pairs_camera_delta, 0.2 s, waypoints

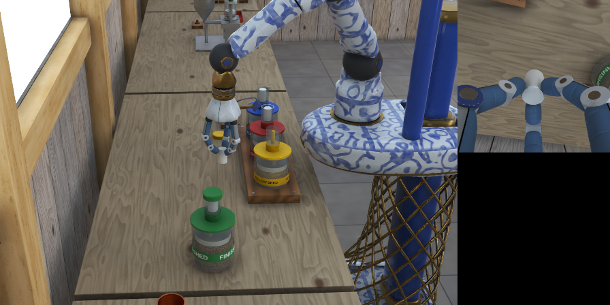R -16 -12 1657, -2 89 47, -27 44 -85, 20, tips 0 -18 146, 15 9 146, -16 9 146. Base. Camera 1749, 0 -88 -47

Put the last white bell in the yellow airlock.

position x=+43 y=-45 z=+20 rotation rx=+0.6 ry=+0.3 rz=-0.6 grip=-15 thumb thumb_x=+0 thumb_y=+6 thumb_z=-3 index index_x=-5 index_y=-3 index_z=-2 middle middle_x=+7 middle_y=-4 middle_z=-3 | base forward=+0 left=+0 turn_left=+0.0
